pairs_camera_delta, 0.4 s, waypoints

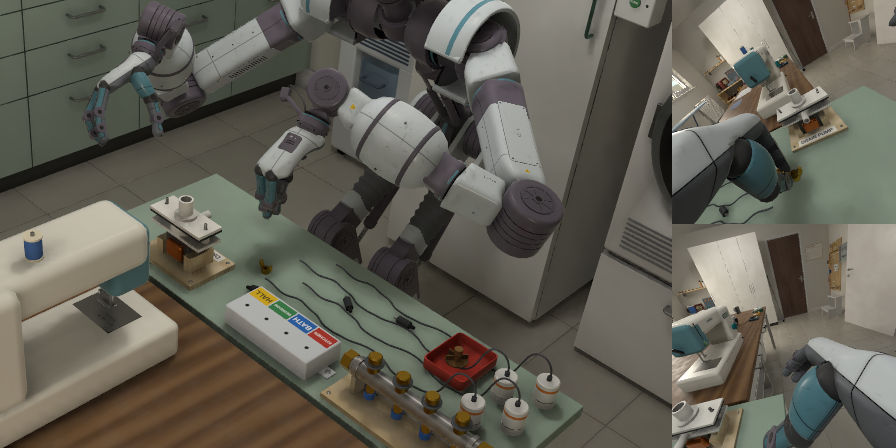R -415 -186 2090, 21 97 -10, -90 15 -40, 91, tips 21 2 153, 30 113 155, 6 113 155. L -125 -30 2037, -15 85 50, 53 -36 76, 0, tips 21 -48 153, 25 -68 155, 9 -54 89. Base. Camera 1211, 10 -83 -55

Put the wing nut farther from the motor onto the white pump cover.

R: position x=-6 y=-4 z=+6 rotation rx=-1.1 ry=+1.4 rz=-0.4 grip=+1 thumb thumb_x=+0 thumb_y=+1 thumb_z=+0 index index_x=+0 index_y=+0 index_z=+0 middle middle_x=+0 middle_y=+0 middle_z=+0 | L: position x=-43 y=-61 z=-35 rotation rx=+0.6 ry=-4.6 rz=-3.5 grip=+1 thumb thumb_x=+1 thumb_y=-10 thumb_z=-3 index index_x=+2 index_y=+11 index_z=-4 middle middle_x=+0 middle_y=+0 middle_z=-7 | base forward=+0 left=+0 turn_left=+0.0
